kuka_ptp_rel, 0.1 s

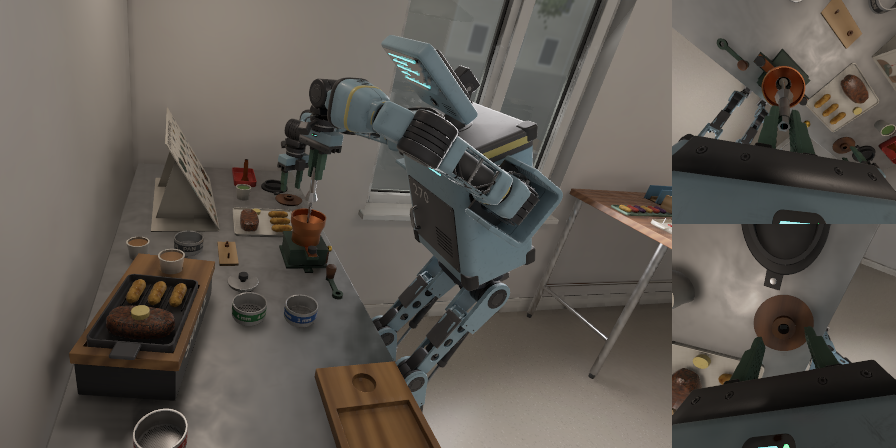R joints 98 76 -78 114 -95 88 -79, 425 -406 60, 0 0 -100, -90 -44 0, 56. L joints 140 9 -97 82 -64 91 -82, 483 -8 259, 0 0 -100, 44 -90 1, 16. Torso joints 428. Base. Camera 858 1019 637, -37 -83 -43, -93 33 16

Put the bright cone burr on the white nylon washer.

L: PTP_REL {A1 -0.17, A2 0.10, A3 -0.08, A4 0.43, A5 -0.15, A6 -0.27, A7 0.26}
L: GRIP(0.2)
